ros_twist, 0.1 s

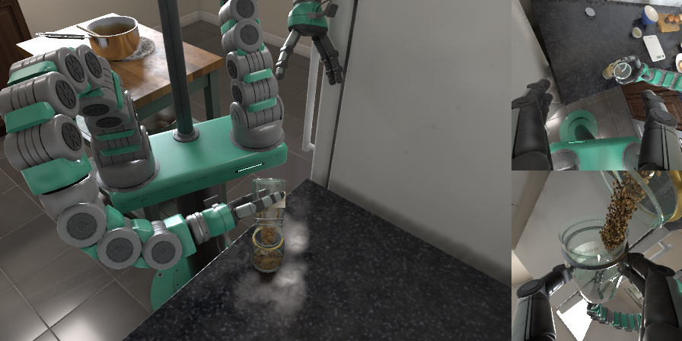R 517 26 1071, -2 100 9, -71 5 -70, 57, tips 0 -38 145, 12 34 146, -12 38 146. L 377 184 1246, 59 -24 -77, 1 -95 30, 126, tips 0 75 145, 12 -74 147, -12 -74 147. Camera 1040 -253 1663, -68 32 -66, 43 91 0

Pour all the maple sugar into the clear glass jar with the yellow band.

right_twist: {linear: {x: 0.023, y: -0.010, z: 0.014}, angular: {x: 0.23, y: 0.37, z: -0.07}}
right_gripper: {position: 0.042}
right_thumb: {thumb_x: 0.000, thumb_y: 0.000, thumb_z: 0.000}
right_index: {index_x: 0.000, index_y: 0.000, index_z: 0.000}
right_middle: {middle_x: 0.000, middle_y: 0.000, middle_z: 0.000}
left_twist: {linear: {x: 0.000, y: 0.000, z: 0.000}, angular: {x: 0.00, y: 0.00, z: 0.00}}
left_gripper: {position: 0.126}
left_thumb: {thumb_x: 0.000, thumb_y: 0.000, thumb_z: 0.000}
left_index: {index_x: 0.000, index_y: 0.000, index_z: 0.000}
left_middle: {middle_x: 0.000, middle_y: 0.000, middle_z: 0.000}
